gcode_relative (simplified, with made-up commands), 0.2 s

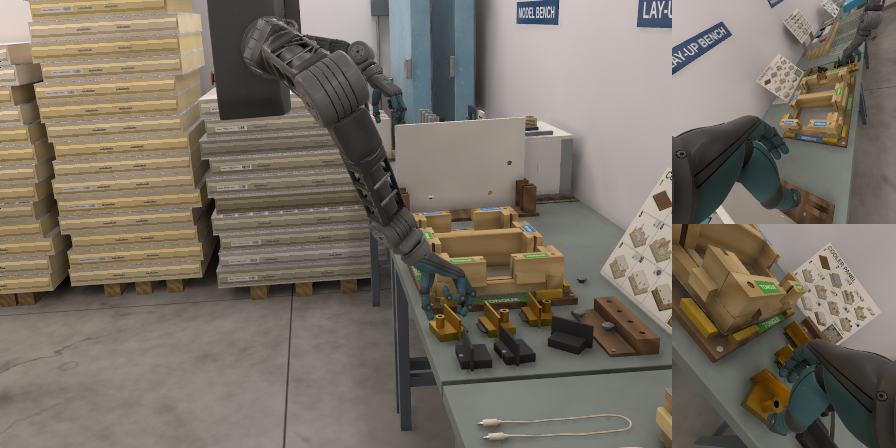R 341 -436 53, 1 -21 -98, 100 7 -1, 54, tips 15 12 124, 24 82 125, 6 81 125, -10 40 66. L 412 335 345, 0 0 -100, -64 77 0, 53, tips 15 -13 124, 23 -80 125, 6 -81 126, -10 -40 66. Base. Camera -64 -1671 657, 14 94 -30, 98 -16 -6

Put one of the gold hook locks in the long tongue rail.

T1 G91 G1 X0.0 Y0.3 Z-8.1 A0.0 B0.0 C0.0 S44.5
T1 M100 (thumb) 0.0 5.3 0.0
T1 M100 (index) 0.0 -5.2 0.0
T1 M100 (middle) 0.0 -5.1 0.0
T2 G91 G1 X0.0 Y0.0 Z0.0 A0.0 B0.0 C0.0 S52.4
